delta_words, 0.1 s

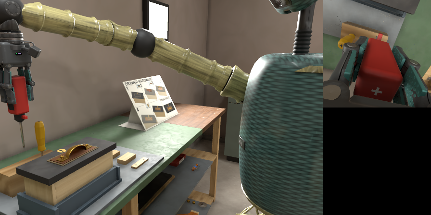R -413 139 700, -1 100 1, -46 0 -89, 42. Base. Camera 1257, 0 24 97, 100 -1 0

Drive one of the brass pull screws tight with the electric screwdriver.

R right 40 up 29 near 23 tipaway 0 close 12 B500500500
